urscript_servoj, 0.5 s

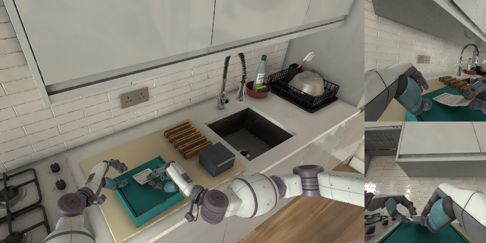R joints 71 9 -79 103 -37 -64 108, 687 317 128, 65 58 -49, 67 -14 73, 0, tips 22 46 152, 26 62 154, 9 56 78. L joints 58 67 -42 84 -39 36 146, 774 403 102, 17 -74 -65, -90 15 -40, 29, tips 22 -34 153, 30 -83 154, 6 -84 154. Torso joints 490. Camera 128 511 837, 69 -39 -60, -48 -88 2
servoj([1.2363, 0.1491, -1.3848, 1.8007, -0.6424, -1.1230, 1.8892]) # right
rq_move(255) # right
set_thumb([0.022, 0.046, 0.152]) # right
set_index([0.026, 0.062, 0.154]) # right
set_middle([0.009, 0.056, 0.078]) # right
servoj([1.0144, 1.1642, -0.7342, 1.4740, -0.6854, 0.6270, 2.5562]) # left
rq_move(194) # left
set_thumb([0.022, -0.034, 0.153]) # left
set_index([0.030, -0.083, 0.154]) # left
set_middle([0.006, -0.084, 0.154]) # left
set_torso([0.490])

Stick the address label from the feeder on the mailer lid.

servoj([1.2054, 0.1529, -1.3958, 1.8072, -0.6789, -1.1282, 1.8963]) # right
set_thumb([0.023, 0.053, 0.150]) # right
set_index([0.027, 0.057, 0.152]) # right
set_middle([0.009, 0.056, 0.079]) # right
servoj([1.0101, 1.1594, -0.7328, 1.4697, -0.6853, 0.6273, 2.5452]) # left
rq_move(166) # left
set_thumb([0.012, -0.022, 0.153]) # left
